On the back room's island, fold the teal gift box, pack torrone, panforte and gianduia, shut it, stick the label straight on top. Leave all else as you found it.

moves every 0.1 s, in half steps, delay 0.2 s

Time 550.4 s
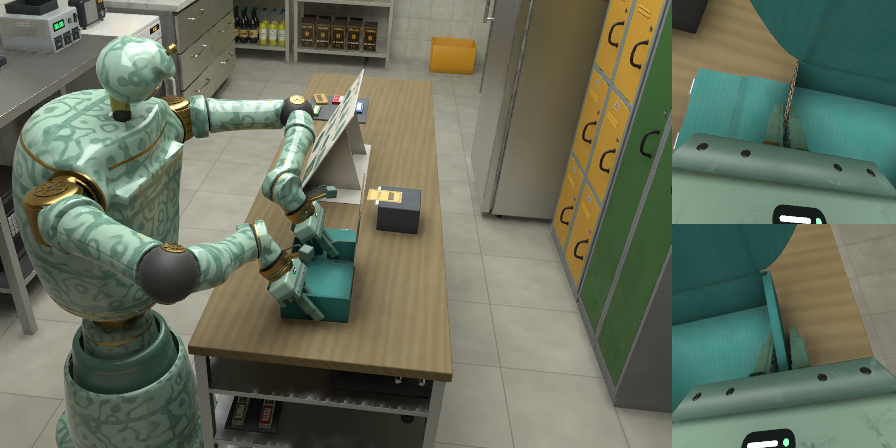C530 R499707506564576489491493401016e439640448 L506705561558581499491506401004e479643631

hold
hold
L498494499499500502514
L494482498
L490462499
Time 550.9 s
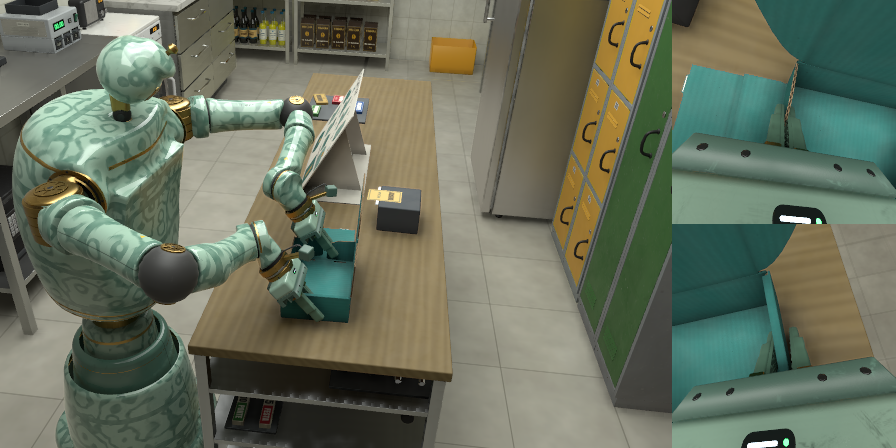C530 R499707506564576489491493401016e439640448 L506705560558582495491500400004e478644634

L486448504503504503500e496456507
L487444515510524506500
L491452526518548513500
L499472544526568519500
L504492556530578523500
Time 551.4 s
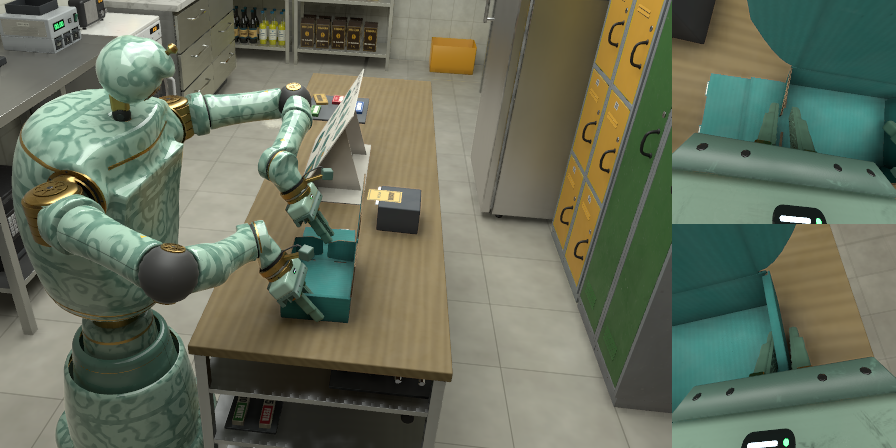C530 R499707506564576488490493401016e440640448 L502693562555583492479504402016e477637637

L509504563530584523500
L511510564530586523500
L513518564532586525500
L515524560532586525500
L517528557530586523500
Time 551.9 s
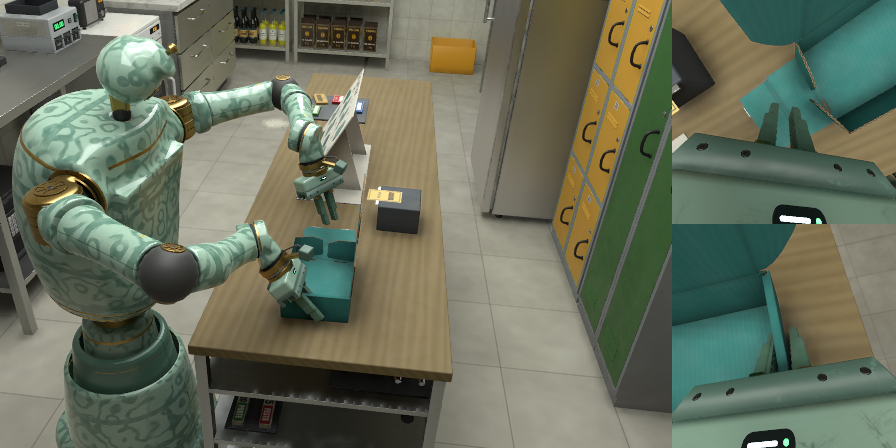C530 R499707506564576488490493401016e439640448 L503692578527595485419514443016e469637655

L518530555531584522500
L516526543525568516500
L512520529518548513500
L507512514510524506500
hold
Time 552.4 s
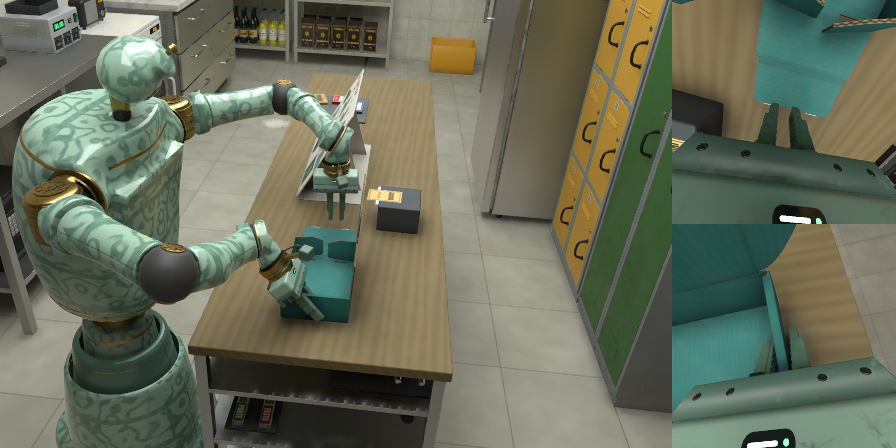C530 R499707506564576488490493401016e439640448 L506698591502600499401502511016e469641655

L503502500500502500500
hold
hold
L508524525
L509548548
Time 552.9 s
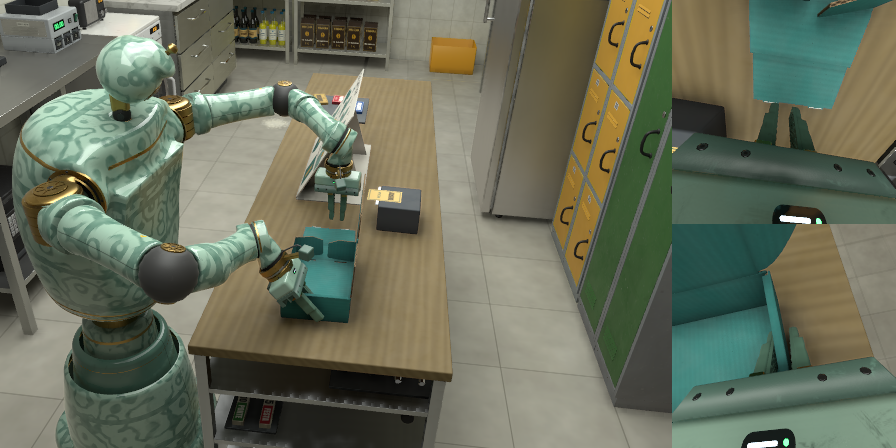C530 R499707506564576488490493401016e439640448 L507699593500600501402500518016e470641654

L507556535502498501500
L505548504501500498500
L503532484498500493500
L501514480495498485500
L502500483490486478500
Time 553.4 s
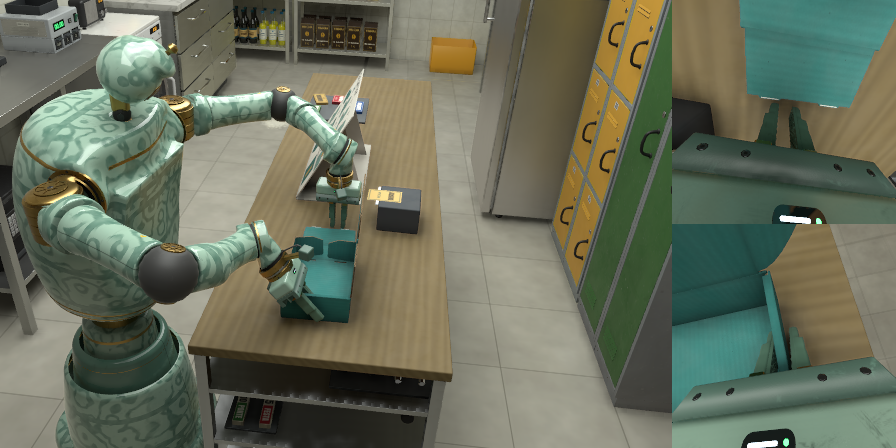C530 R499707506564576488490493401016e439640448 L507710598501600502402501518016e467646657

L499492483485474477500
L497484485479474487500
L496474483474480499500
L495464478473486503500
L497458473476484506500
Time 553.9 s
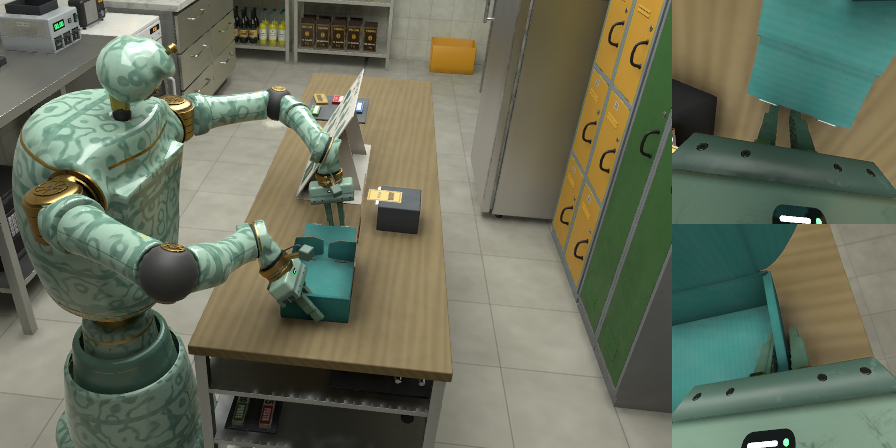C530 R499707506564576488490493401016e439640448 L507708596517598492401517500017e464648662

L495456472477466515500
L494456474475442529500
L492458472473418540500
L492462472475412544500
L497476482485440530500
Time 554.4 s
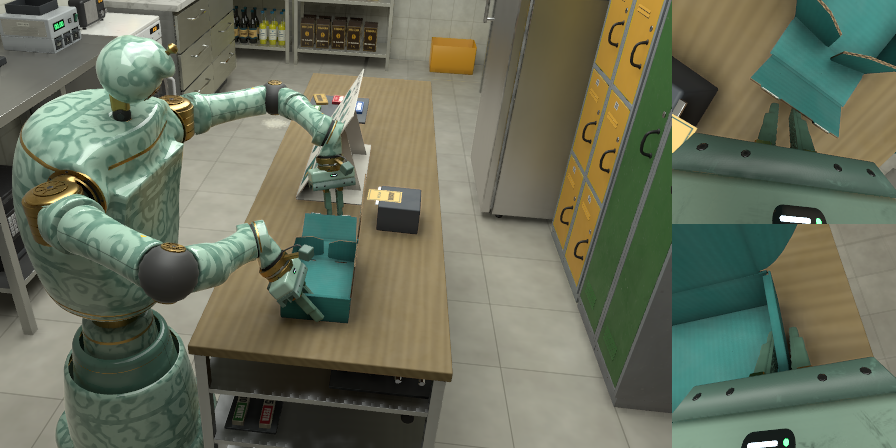C530 R499707506564576488490493401016e440640448 L505697590510596475406500465016e462645665

L501492493495478512500
hold
hold
L499500483490460523500
L493498465481422544500e505490494
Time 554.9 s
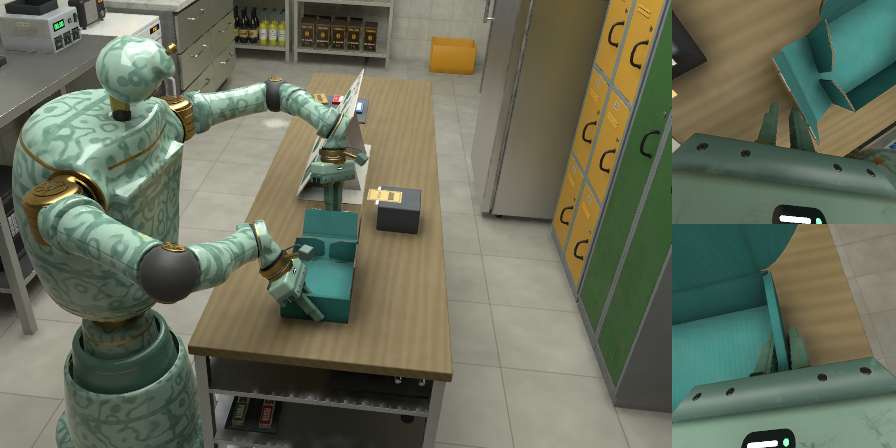C530 R499707506564576487489493401016e440640448 L504692587503595469426481436016e462642664

L493496449474408552500
L496496444471418546510
L498500443468448531500
L502506449467480514514
L504514456470498504500
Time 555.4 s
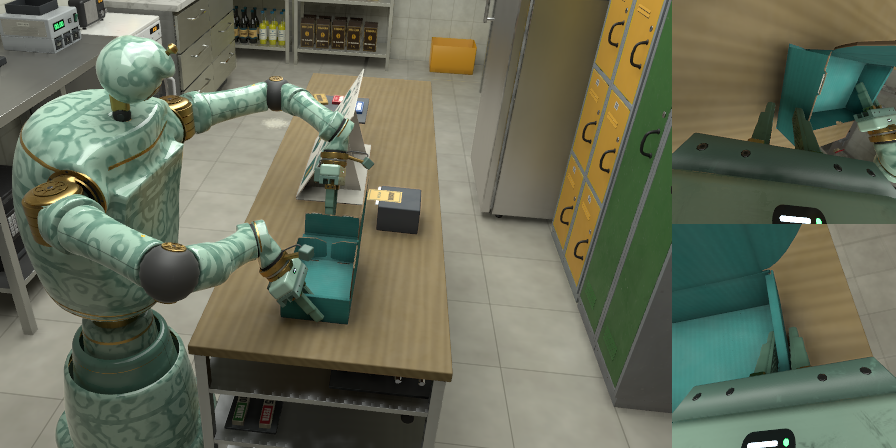C530 R499707505564576487489492401015e440640449 L502691577495587450488450414026e463641663

L504518459476500500504
L505518454488496495500
L505516451502492491500
L505518451517488483500
L504528456528486477503
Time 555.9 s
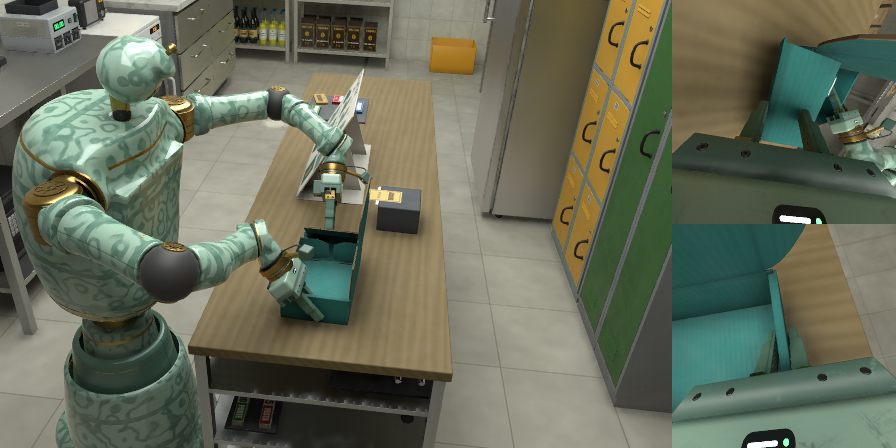C530 R499707505564576487489492401015e440640449 L502693565497576435493435425044e464648662

L505546460535484472500
L509562471540482469503
L511578484544484464500
R510508498502500501500 L511506496499500504500
hold
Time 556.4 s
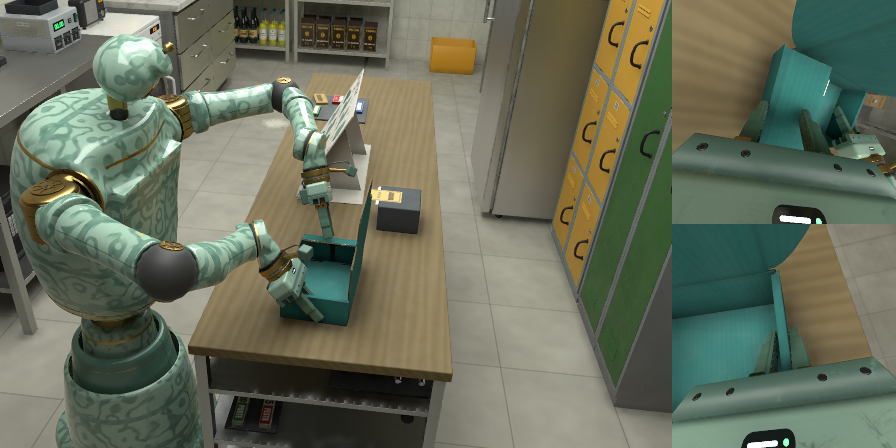C530 R499706505564575487488492401016e440640449 L502693558527587460491460409047e470639652

hold
R498504499497500492500 L494498500498502499496
hold
R503508497498500496496 L503502500500502500500
R500506494505508488500 L507504498500510500503
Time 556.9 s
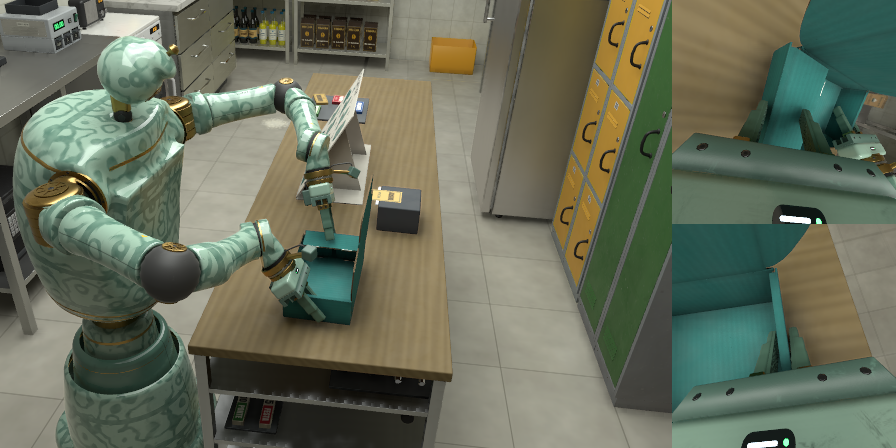C530 R500706505563577487488493401016e440640448 L503693558522586455492455411045e471638652

R498506490511516484492 L515506492497520500500
R498516490509514487500 L517508486497518500500
R500528494502506491500 L516512482500508500500
R500530497 L513516482503500497500
R500530497498500496497 L509520487503498497500
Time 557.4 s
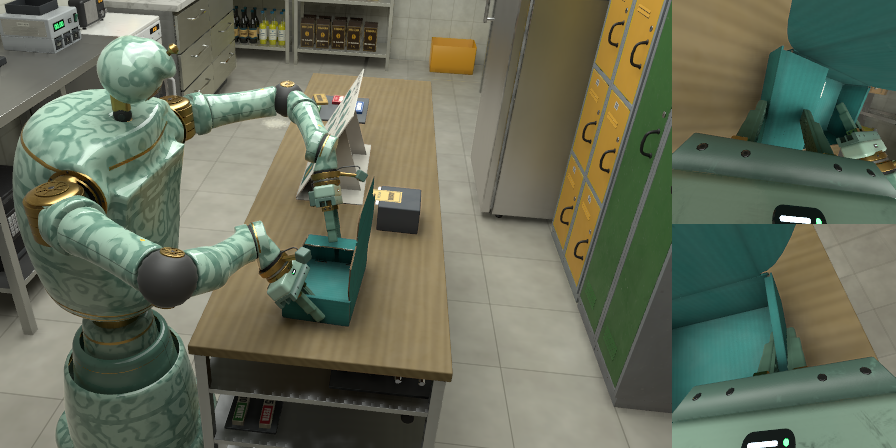C530 R500705504567573486480500402009e439641447 L506693556517586451482454413048e471640651

L508520494504498495500
L505518497504498495500
L503512497503498497500
hold
hold
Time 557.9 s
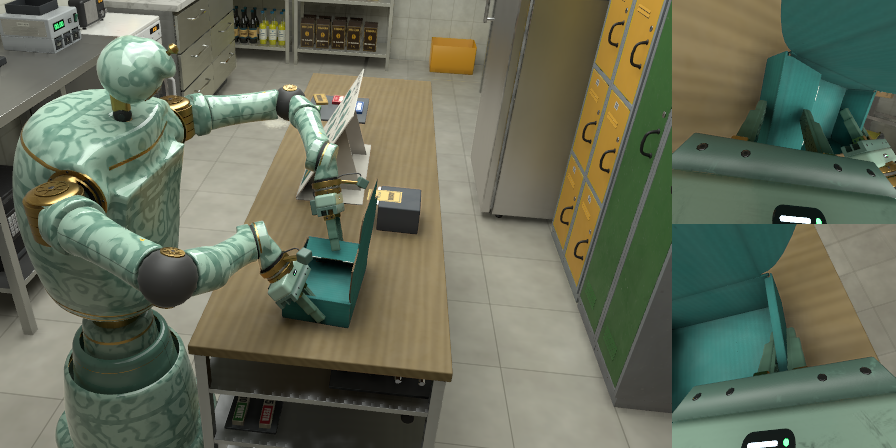C530 R500706504566574486480499402009e439642447 L507697554521587454482457411048e473642647

L513512509505500494500
L523522517512498489500
L520530517521494481500
L515534513530492471495
L514536512538492464500
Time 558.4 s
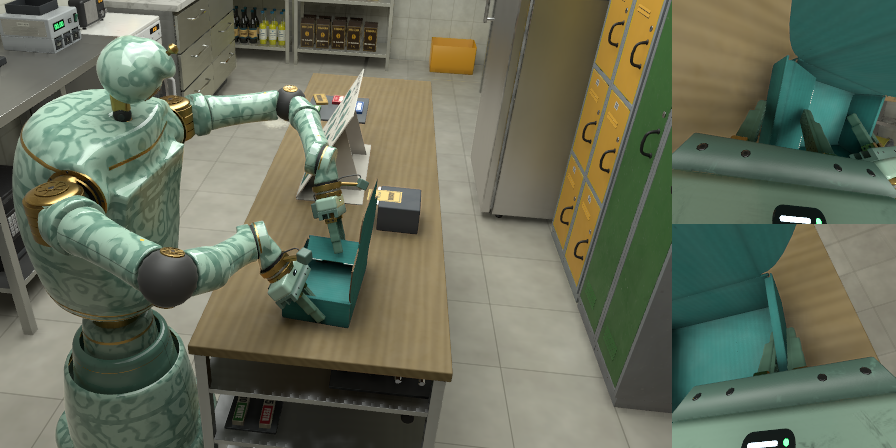C530 R500706504566574486480499402009e439642447 L510700556526587459481463409049e473642647

L515526510540494463488
L512514513540498466500
L511506518538498472492
L512504523523498483500
L512506520507498495470
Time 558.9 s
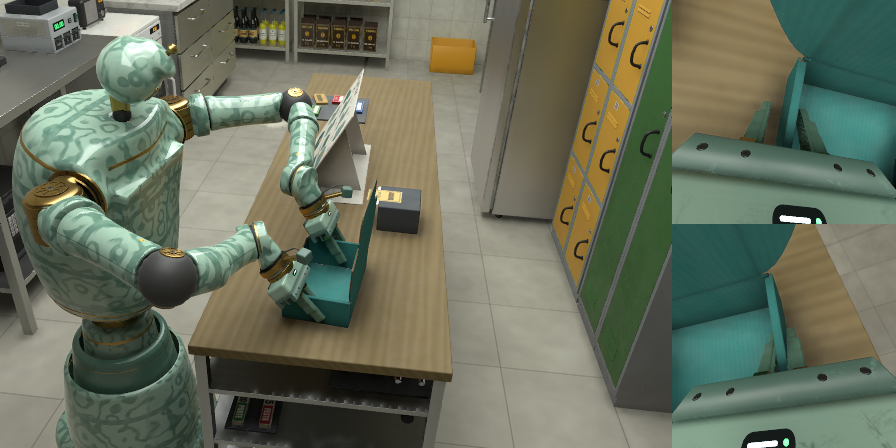C530 R500706504566574487480500402009e439642448 L512705558554584488478500402031e477640636

L508506512493498502500
L511504512492498503500
L511504509496498502500
hold
hold
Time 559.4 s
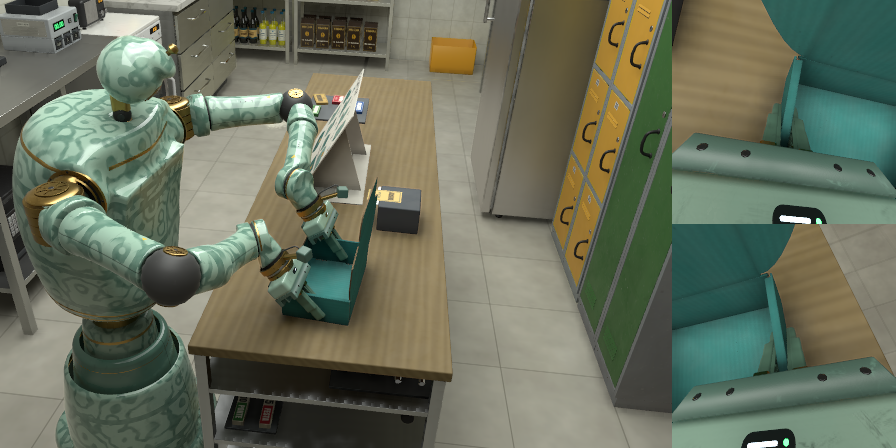C530 R500706506566574486480500402009e440642449 L512705559557581488479500402009e478640635

L508512507497498485508
L507518501495498472500
L504526501495498478500
L502526501
L502530501500500497500
L503530503501500496510
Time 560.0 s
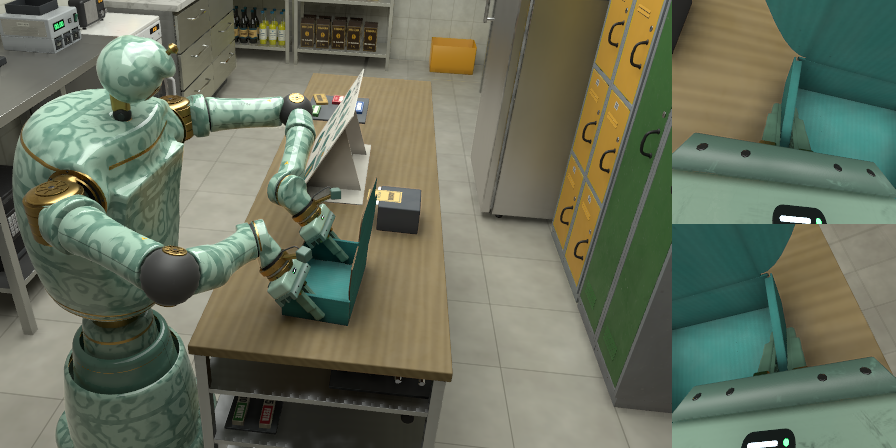C530 R500706506566574486480500402009e440642448 L513706558566574486479500402010e478643635

L503532505505500494505
L503534505509500492500
L503536505512500492500
L505538504511500491500
hold
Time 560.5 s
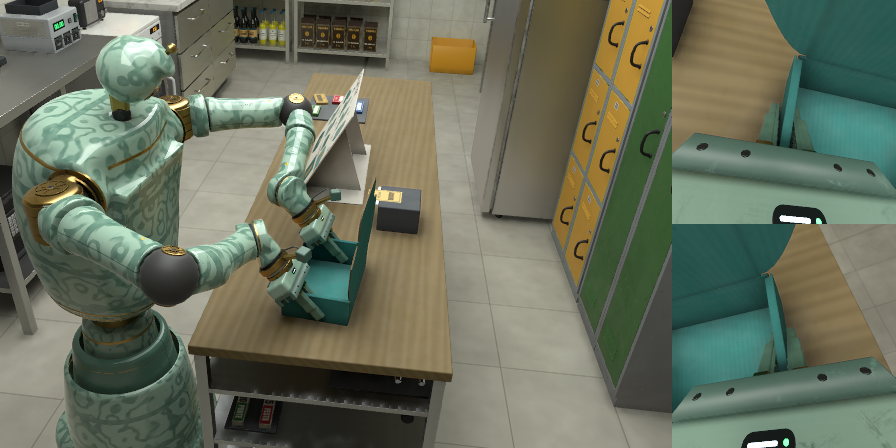C530 R499706506566574486480500402009e440642448 L512707559565575489479503402015e478643633

R505526485 L506538502
hold
hold
R505510485494500492517 L506512502497500492511e498506509
R505490485491500495500 L503484503491502495500e493490523
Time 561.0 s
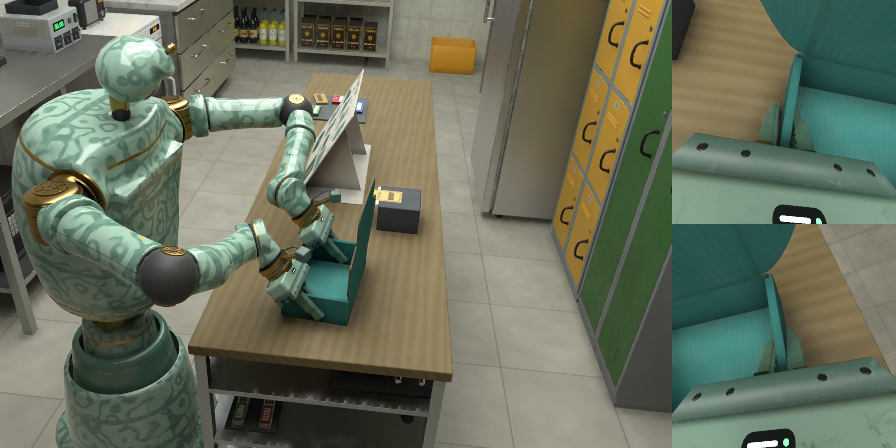C530 R499706506566574486480500402009e440642448 L512707559565575491479507403015e479642632

R509458489498500506500 L503450500492502503500e492468525
R506426500506500518500 L493422496493500518500e490446521
R493416502511502528500 L484412500499500528500
R480422499507496532500 L480420512504500532500
R451446477497472531500 L470436548506502526500
